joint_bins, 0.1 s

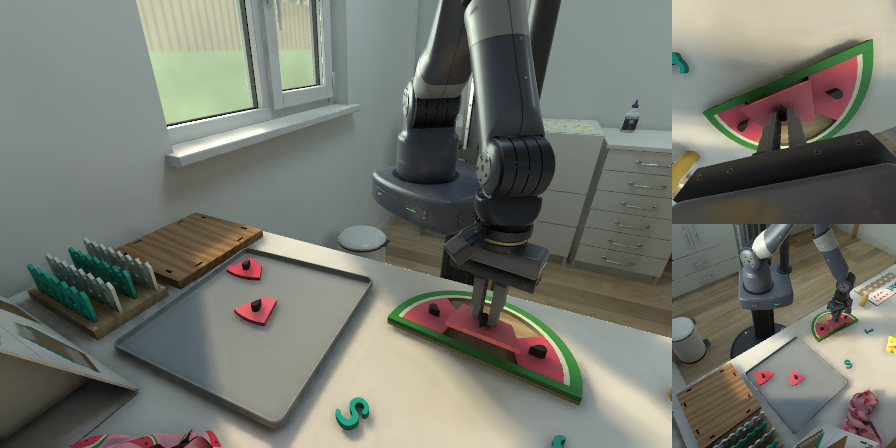R joints -60 49 94 0 36 41, 279 376 857, 0 1 -100, 32 -95 -1, 12. Torso joints 549. Base. Camera 661 620 1209, -43 -79 -44, -87 50 -4

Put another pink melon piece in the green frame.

128 131 128 128 125 128 1 128 128 128 128
